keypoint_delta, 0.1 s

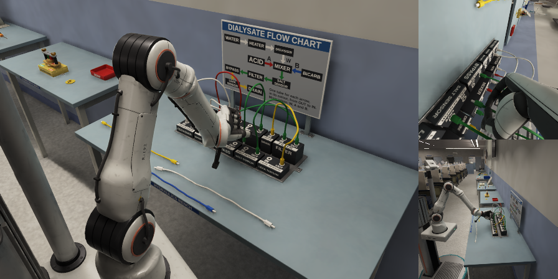R 106 719 1070, 77 44 46, -56 11 82, 0, tips 24 56 155, 27 74 157, 9 64 89, -14 61 79, -31 60 72. Base. Camera 836, -3 57 82, 100 5 0

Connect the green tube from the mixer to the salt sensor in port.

R507509503501499502500498502t503519490i503482489r500500500l501500500 B500500500
